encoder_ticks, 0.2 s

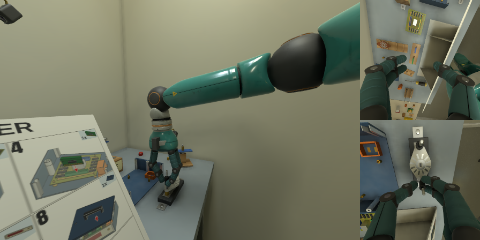R joints 91 34 -81 70 -89 83 4, 535 -86 68, -3 -4 -100, -63 -77 6, 8, tips 0 -13 146, 12 11 146, -12 14 147. L joints 110 72 -75 104 -67 98 -62, 422 213 317, 0 1 -100, -50 -87 -1, 55, tips 0 37 145, 12 -36 147, -12 -36 147. Torso joints 482. Base. Camera 196 -27 280, 95 -29 -11, -29 -96 0
3081,2434,1123,2843,1038,2992,2090,8,0,-13,146,12,11,146,-12,14,147,3304,2862,1192,3231,1289,3165,1344,55,0,37,145,12,-36,147,-12,-36,147,482,0,0,2048

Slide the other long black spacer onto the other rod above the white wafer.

3105,2447,1135,2854,1055,3020,2093,16,0,-16,145,12,17,146,-12,17,146,3304,2863,1192,3231,1288,3165,1343,56,0,36,145,12,-35,147,-12,-35,147,482,0,0,2048
